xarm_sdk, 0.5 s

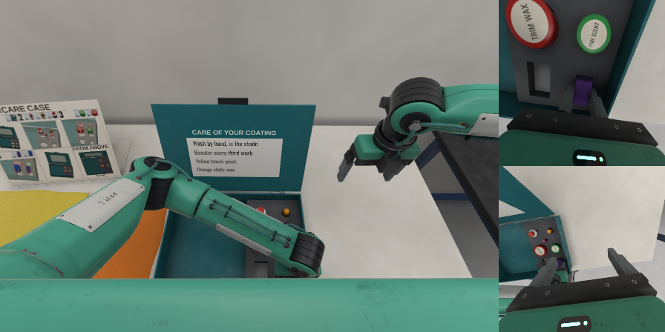R 428 -274 324, 1 -1 -100, 1 -100 1, 100. L 265 -123 56, 0 0 -100, -2 -100 0, 29. Base. Head 0 54. Camera 128 -3 788, 58 0 -82, 0 -100 0
right.set_servo_cartesian([428.4, -273.9, 323.5, 179.6, -0.4, 0.5])
right.set_gripper_position(771)
left.set_servo_cartesian([265.2, -123.0, 55.9, 179.9, -0.1, -1.0])
left.set_gripper_position(223)
base.move(0.0, 0.0, 0.0)
head.move(-0.1, 54.5)

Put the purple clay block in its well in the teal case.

right.set_servo_cartesian([445.0, -246.3, 334.6, 179.6, -1.1, 0.5])
left.set_servo_cartesian([264.5, -123.1, 55.3, 179.9, -0.1, -0.9])
left.set_gripper_position(300)
